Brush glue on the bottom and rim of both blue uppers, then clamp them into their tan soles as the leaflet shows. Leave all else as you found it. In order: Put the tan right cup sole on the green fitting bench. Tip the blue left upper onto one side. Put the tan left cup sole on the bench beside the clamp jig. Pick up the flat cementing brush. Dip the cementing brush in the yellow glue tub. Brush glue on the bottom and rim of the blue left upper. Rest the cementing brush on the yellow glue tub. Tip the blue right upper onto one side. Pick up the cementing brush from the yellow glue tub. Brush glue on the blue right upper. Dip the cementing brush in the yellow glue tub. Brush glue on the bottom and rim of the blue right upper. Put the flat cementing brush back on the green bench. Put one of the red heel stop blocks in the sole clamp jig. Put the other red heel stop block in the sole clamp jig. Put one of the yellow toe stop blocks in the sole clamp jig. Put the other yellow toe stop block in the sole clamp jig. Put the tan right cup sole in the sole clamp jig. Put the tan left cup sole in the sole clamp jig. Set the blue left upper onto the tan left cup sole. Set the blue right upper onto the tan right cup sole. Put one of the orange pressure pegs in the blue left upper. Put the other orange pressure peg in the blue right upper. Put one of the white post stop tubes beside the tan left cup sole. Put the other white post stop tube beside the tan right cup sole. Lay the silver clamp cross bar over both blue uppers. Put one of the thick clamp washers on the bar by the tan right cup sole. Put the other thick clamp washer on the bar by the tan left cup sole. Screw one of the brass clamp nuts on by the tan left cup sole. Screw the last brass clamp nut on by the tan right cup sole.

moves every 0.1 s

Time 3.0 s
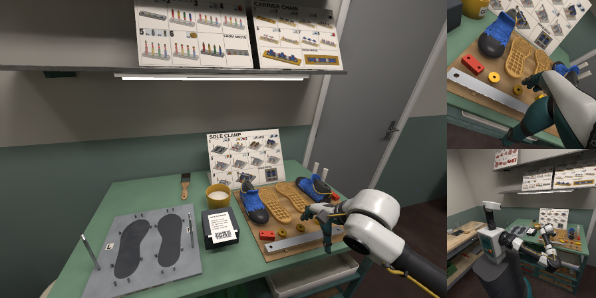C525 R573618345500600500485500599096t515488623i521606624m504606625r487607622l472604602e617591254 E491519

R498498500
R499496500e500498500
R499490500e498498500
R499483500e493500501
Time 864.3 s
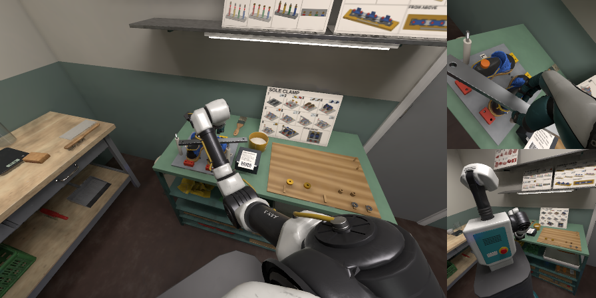C545 R484629394496599490493510599022t515529624i523566626m506566625r490543556l478542551e510616308 E470545

R470498533499520500500
R472498519504520498500
R475497507508518496500
R481501499509512496500
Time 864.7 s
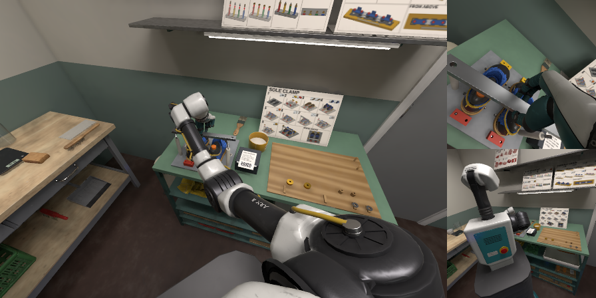C545 R472629403497600494520507598022t515529624i523566626m506566625r490543556l478542551e496605311 E470545

R488505498506507497500
R495506498503503498500
hold
hold
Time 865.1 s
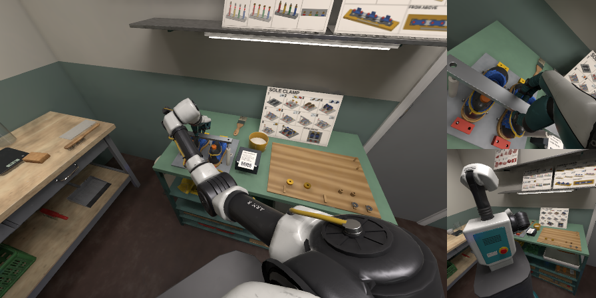C545 R469631404500600500527500596022t515529624i523566626m506566625r490543556l478542551e494605309 E470545

R500497499
hold
R500498498501500500500
R500501498502501500500
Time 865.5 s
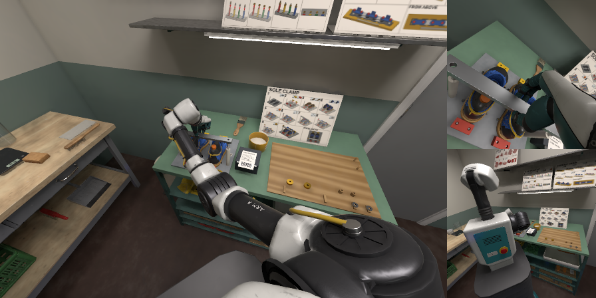C545 R469631404500600500527500596022t515529624i523566626m506566625r490543556l478542551e494605309 E470545

R500503499503501500500
R500503499
R500503499502500500500
R500503498
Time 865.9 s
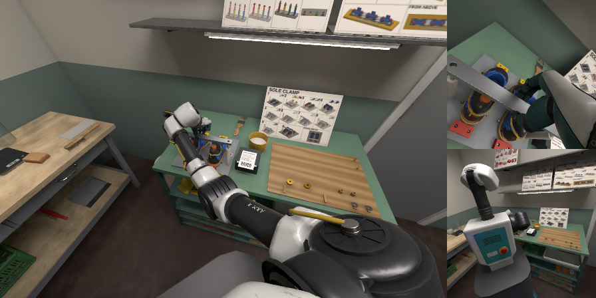C545 R469633404499600503528497596022t515529624i523566626m506566625r490543556l478542551e494607308 E470545

R500503498
R500503498
R500503499
R500504499
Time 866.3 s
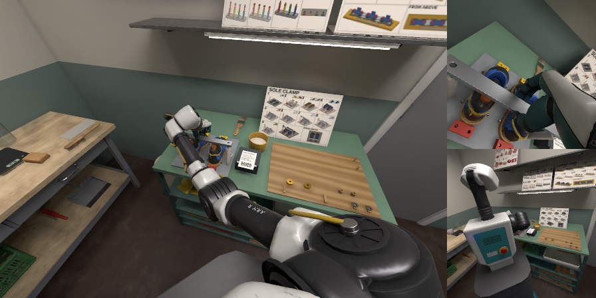C545 R469636404499600504527497596022t515529624i523566626m506566625r490543556l478542551e495608307 E470545

R500503498
R500503498
R499502498
R499503498
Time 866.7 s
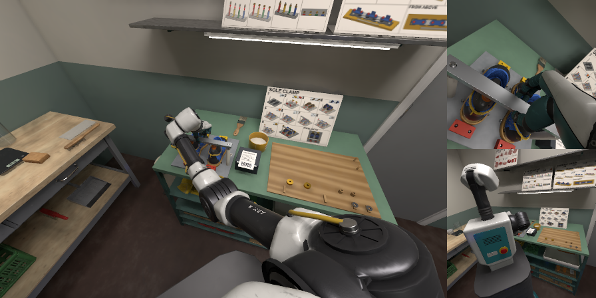C545 R469638404499600503528497596022t515529624i523566626m506566625r490543556l478542551e495609307 E470545

R500503498
R500503499
R500503499
R500503498
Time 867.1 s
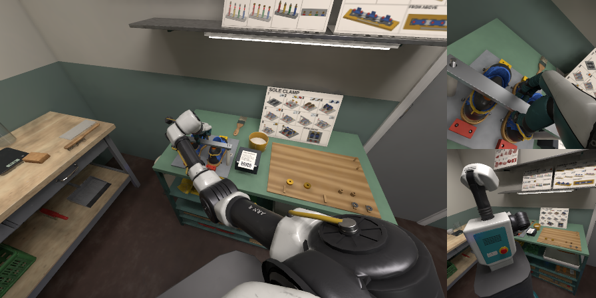C545 R469641404499600503528497596022t515529624i523566626m506566625r490543556l478542551e495609307 E470545

R500503498
R499503498
R499502499
hold
